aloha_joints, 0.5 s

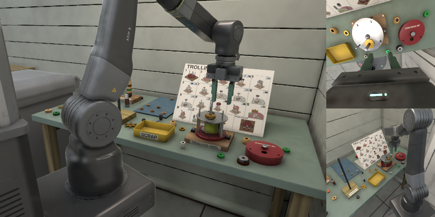R joints 8 26 90 0 64 -18, 492 -129 190, 0 0 -100, 16 -99 0, 44. Torso joints 362. Base. Camera -208 -483 417, 70 63 -33, 67 -74 2
[0.146, 0.450, 1.565, 0.000, 1.125, -0.312, 0.40, 0.362, 0.000, 0.000, 0.000]

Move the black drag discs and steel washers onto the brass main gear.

[0.363, 0.553, 1.598, -0.002, 0.987, -0.296, 0.40, 0.362, 0.000, 0.000, 0.000]
